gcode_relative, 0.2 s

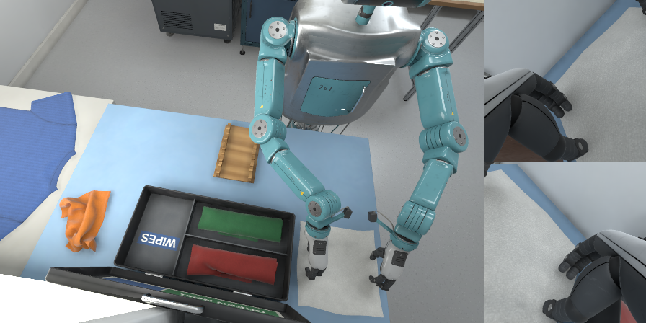R 700 -86 881, 3 -1 -100, 100 1 3, 44, tips 15 17 124, 21 77 125, 4 76 125. L 712 106 880, 2 0 -100, -99 13 -2, 44, tips 15 -17 125, 21 -76 126, 4 -76 125. Base. Camera 801 -317 1683, -46 0 -89, -6 100 3

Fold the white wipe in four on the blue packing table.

T1 G91 G1 X-0.2 Y0.0 Z-8.0 A0.0 B0.0 C0.0 S44.3
T2 G91 G1 X0.0 Y0.2 Z-7.6 A0.0 B0.0 C0.0 S44.2
